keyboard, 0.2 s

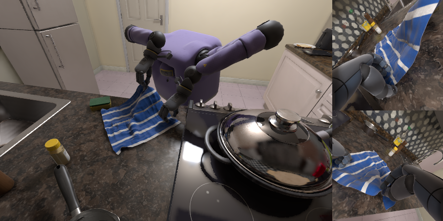R -95 331 626, -3 100 -3, -67 -4 -74, 0, tips 17 33 106, 26 42 107, 7 42 107. L 22 429 513, -1 100 -1, 76 1 65, 37, tips 16 -14 105, 26 -66 106, 7 -66 106. Camera 430, 1 61 79, 100 -1 0

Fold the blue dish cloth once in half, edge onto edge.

L> f6
